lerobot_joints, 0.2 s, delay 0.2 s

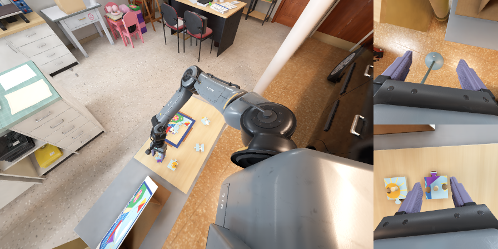R joints 67 47 -117 90 -30 1 -135, 425 -217 60, 5 39 -92, 99 -11 0, 58. L joints -27 -8 25 138 38 -97 102, 245 423 212, 23 12 -96, -25 -95 -18, 94. Torso joints 648. Base. Head -73 61. Camera 179 -62 903, 14 -46 -88, -96 -29 0
{"right_j1.pos": 67.5, "right_j2.pos": 47.0, "right_j3.pos": -116.8, "right_j4.pos": 89.5, "right_j5.pos": -29.5, "right_j6.pos": 1.3, "right_j7.pos": -135.3, "right_grip.pos": 62, "left_j1.pos": -26.7, "left_j2.pos": -7.5, "left_j3.pos": 25.3, "left_j4.pos": 138.0, "left_j5.pos": 38.1, "left_j6.pos": -96.8, "left_j7.pos": 101.6, "left_grip.pos": 100, "t1.pos": 648.3, "forward.pos": 0.0, "left.pos": 0.0, "turn_left.pos": 0.0, "pan.pos": -73.0, "tilt.pos": 61.4}

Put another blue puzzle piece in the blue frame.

{"right_j1.pos": 66.1, "right_j2.pos": 46.2, "right_j3.pos": -116.9, "right_j4.pos": 87.9, "right_j5.pos": -28.3, "right_j6.pos": 1.4, "right_j7.pos": -135.9, "right_grip.pos": 26, "left_j1.pos": -26.6, "left_j2.pos": -7.6, "left_j3.pos": 25.4, "left_j4.pos": 138.0, "left_j5.pos": 38.1, "left_j6.pos": -96.9, "left_j7.pos": 101.5, "left_grip.pos": 100, "t1.pos": 648.2, "forward.pos": 0.0, "left.pos": 0.0, "turn_left.pos": 0.0, "pan.pos": -73.0, "tilt.pos": 61.4}
